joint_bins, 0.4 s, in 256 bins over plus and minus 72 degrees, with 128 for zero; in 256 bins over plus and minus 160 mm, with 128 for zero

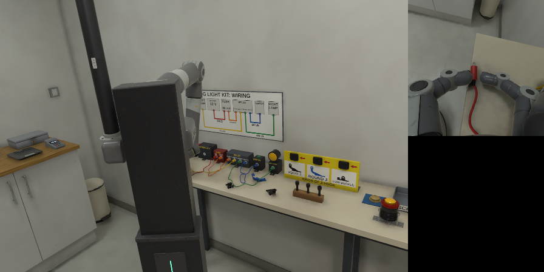R joints 15 78 8 111 -41 -53 78, 546 129 15, 44 60 -67, 87 -48 13, 12, tips 0 -18 158, 30 125 157, 0 17 160, -30 124 157. Torso joints 984. Base. Camera -985 -242 733, 95 9 -31, 6 -99 -10

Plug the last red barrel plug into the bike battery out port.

128 128 128 128 128 128 128 0 128 129 128 128 128 128 128 125 128 128 128 128 125 128 128 128
